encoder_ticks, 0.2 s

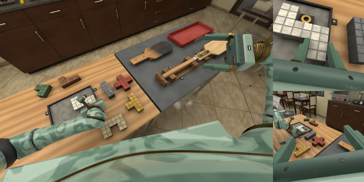R joints -5 42 37 118 -84 93 -96, 367 -322 339, 42 90 -12, 89 -38 27, 110. L joints 36 36 -82 120 29 -123 -39, 405 184 39, 71 29 -64, 37 -93 -2, 40. Torso joints 375. Base. Camera 120 -14 575, 50 -10 -86, -20 -98 0
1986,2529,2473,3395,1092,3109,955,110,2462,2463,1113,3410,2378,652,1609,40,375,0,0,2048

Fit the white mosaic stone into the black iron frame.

1985,2528,2473,3395,1092,3109,954,110,2459,2460,1108,3403,2370,654,1610,25,375,0,0,2048
